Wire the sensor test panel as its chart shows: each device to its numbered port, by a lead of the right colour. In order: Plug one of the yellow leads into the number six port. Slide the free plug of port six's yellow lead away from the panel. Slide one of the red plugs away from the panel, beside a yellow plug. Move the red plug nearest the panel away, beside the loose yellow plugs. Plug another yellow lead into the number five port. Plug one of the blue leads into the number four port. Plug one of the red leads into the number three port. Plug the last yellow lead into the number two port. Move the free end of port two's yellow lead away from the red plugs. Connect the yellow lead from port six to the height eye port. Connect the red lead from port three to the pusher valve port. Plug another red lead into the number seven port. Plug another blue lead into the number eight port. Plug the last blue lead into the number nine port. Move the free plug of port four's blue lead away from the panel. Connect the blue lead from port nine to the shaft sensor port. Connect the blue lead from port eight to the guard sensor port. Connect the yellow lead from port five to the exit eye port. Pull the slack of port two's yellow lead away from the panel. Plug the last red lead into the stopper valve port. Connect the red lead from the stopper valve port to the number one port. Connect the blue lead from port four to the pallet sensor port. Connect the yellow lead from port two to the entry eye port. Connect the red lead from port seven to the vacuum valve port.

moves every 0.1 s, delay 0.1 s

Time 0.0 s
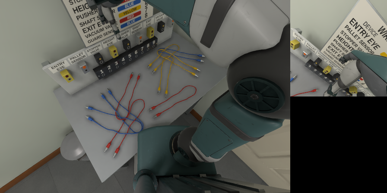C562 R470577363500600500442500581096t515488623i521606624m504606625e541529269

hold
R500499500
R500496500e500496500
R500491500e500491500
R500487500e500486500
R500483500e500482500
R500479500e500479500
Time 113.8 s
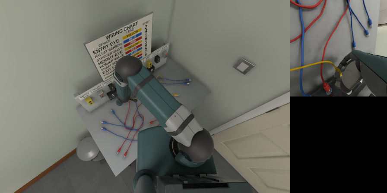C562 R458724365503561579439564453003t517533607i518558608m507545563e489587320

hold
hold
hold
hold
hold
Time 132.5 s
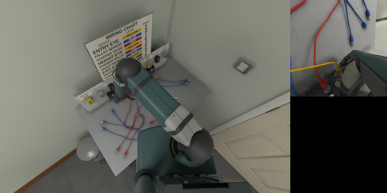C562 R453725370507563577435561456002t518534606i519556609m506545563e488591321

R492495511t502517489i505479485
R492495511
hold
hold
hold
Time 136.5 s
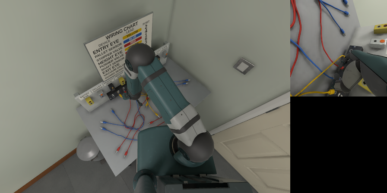C562 R479716367528575560406535499013t517528606i517567608m506543574e499578324

R551503508496535517500
R551505509497535518500
R551508509497534518500
R549512508498532517500
R543516506499528515500
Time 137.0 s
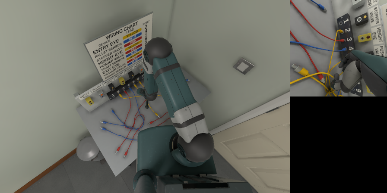C562 R505720370531589534418507557013t517528606i517567608m506543574e514580334

R534520505500522512500
R523521504500515508500
R513520502500508504500
R506515501500503502500
R502507500
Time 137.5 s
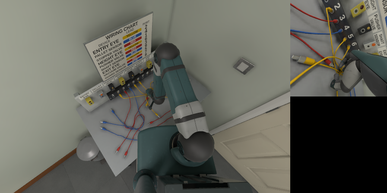C562 R518730371524594524439495579013t517528606i517567608m506543574e524592341

hold
hold
R504489490499506505500t500497500i500502500
R508478478498512510500
R512473467497518515500
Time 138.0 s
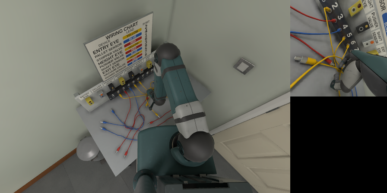C562 R519728368521595522444493583015t517526606i517568608m506543574e525592341

R515475460495523519500
R517483454495527522500
R518492450495529523500
R518503450495529524500
R517512452496529523500
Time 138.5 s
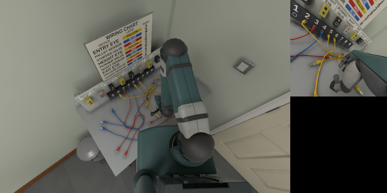C562 R526719345491599511491488599016t517525606i517569608m506543574e530587341

R514520460497524519500
R510524470498518514500
R506524481499511508500
R503520490499505504500
R502512497
